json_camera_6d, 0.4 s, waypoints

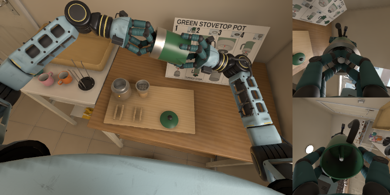R 103 -155 463, -96 -22 -16, -21 23 95, 73, tips 19 -44 131, 19 45 131, -19 46 131, -19 -44 131. L 24 -173 448, 95 23 21, 29 -42 -86, 0, tips 19 4 127, 19 -7 127, -19 -5 127, -19 6 127. Base. Head 8 62. Camera 674, 0 -47 -88
{"right": {"position": [0.103, -0.155, 0.463], "rotation": [0.176, -0.948, 0.264, -0.212, 0.226, 0.951], "gripper": 0.073, "thumb": [0.019, -0.044, 0.131], "index": [0.019, 0.045, 0.131], "middle": [-0.019, 0.046, 0.131], "ring": [-0.019, -0.044, 0.131]}, "left": {"position": [0.024, -0.173, 0.448], "rotation": [0.112, -0.877, 0.467, 0.289, -0.421, -0.860], "gripper": 0.000, "thumb": [0.019, 0.004, 0.127], "index": [0.019, -0.007, 0.127], "middle": [-0.019, -0.005, 0.127], "ring": [-0.019, 0.006, 0.127]}, "base": [0.000, 0.000, 0.000], "head": [0.140, 1.082]}

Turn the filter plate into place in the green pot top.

{"right": {"position": [0.101, -0.156, 0.461], "rotation": [0.028, -0.721, 0.693, -0.271, 0.661, 0.699], "gripper": 0.058, "thumb": [0.018, -0.011, 0.126], "index": [0.023, -0.004, 0.117], "middle": [-0.015, -0.003, 0.117], "ring": [-0.015, 0.004, 0.116]}, "left": {"position": [0.027, -0.172, 0.448], "rotation": [0.240, -0.971, -0.013, 0.194, 0.061, -0.979], "gripper": 0.000, "thumb": [0.019, -0.012, 0.118], "index": [0.019, 0.018, 0.110], "middle": [-0.019, 0.021, 0.109], "ring": [-0.019, -0.019, 0.109]}, "base": [0.000, 0.000, 0.000], "head": [0.140, 1.081]}
